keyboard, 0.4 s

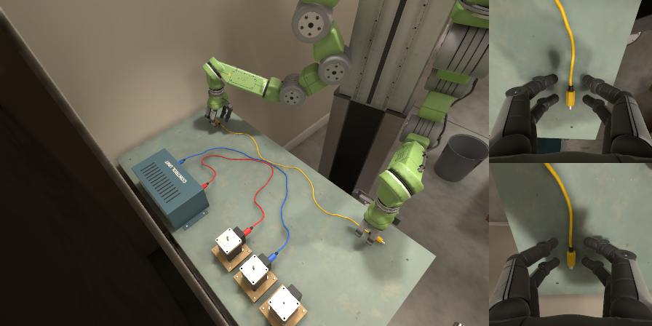R -174 783 920, -8 100 2, -72 -4 -69, 38, tips 19 -26 146, 18 28 146, -18 26 146, -18 -26 147. L 329 788 367, 1 100 -1, 73 0 68, 37, tips 18 26 146, 18 -27 146, -18 -27 146, -18 29 146. Base. Camera 814, -6 76 64, 100 8 0

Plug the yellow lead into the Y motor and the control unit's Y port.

R> a2 f14 w1 k1 l3 x12 thumb 0 5 0 index 0 -4 0 middle 0 -6 0 ring 0 6 0 L> d1 f8 x13 thumb 0 -6 0 index 0 4 0 middle 0 6 0 ring 0 -5 0
